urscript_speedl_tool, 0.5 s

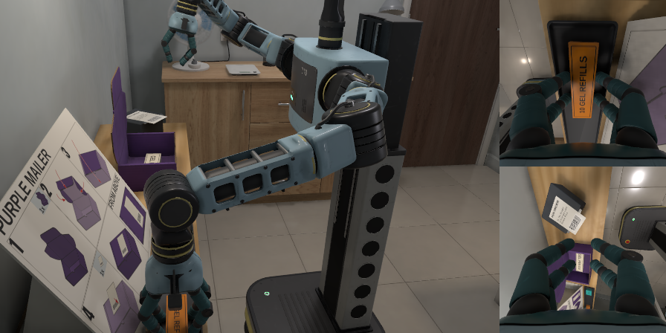R -212 273 1315, -23 97 -11, 96 24 16, 22, tips 19 -19 131, 19 19 131, -19 19 131, -19 -19 131. L -96 516 507, 0 100 0, -99 0 -17, 32, tips 19 24 132, 19 -24 131, -19 -24 131, -19 24 131. Base. Camera 535, 2 43 90, 100 -4 0

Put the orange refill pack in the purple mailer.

speedl(in_tool([-0.001, -0.001, 0.000, 0.00, 0.00, 0.00]), a=5) # right
rq_move(206) # right
set_thumb([0.000, 0.000, 0.000]) # right
set_index([0.000, 0.000, 0.000]) # right
set_middle([0.000, 0.000, 0.000]) # right
set_ring([0.000, 0.000, 0.000]) # right
speedl(in_tool([-0.016, 0.001, -0.068, 0.00, 0.00, 0.02]), a=5) # left
rq_move(225) # left
set_thumb([0.000, -0.022, -0.009]) # left
set_index([0.000, 0.037, -0.014]) # left
set_middle([0.000, 0.036, -0.014]) # left
set_ring([0.000, -0.036, -0.014]) # left
set_base([0.000, 0.000, 0.000])
